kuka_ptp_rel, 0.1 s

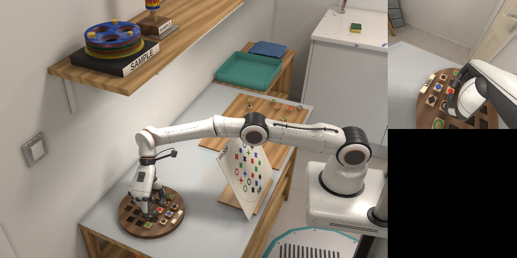R joints -5 76 31 9 94 -101, 751 201 792, -31 2 -95, 26 96 -7, 9, tips 25 43 155, 25 84 157, 9 63 97, -14 59 86, -31 57 78. Torso joints 485. Base. Camera 367 1174 1971, 18 -78 -60, -98 -22 -2

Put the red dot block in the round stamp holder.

PTP_REL {A1 0.10, A2 -0.35, A3 0.80, A4 0.69, A5 -0.59, A6 -0.19}
GRIP(0.0)
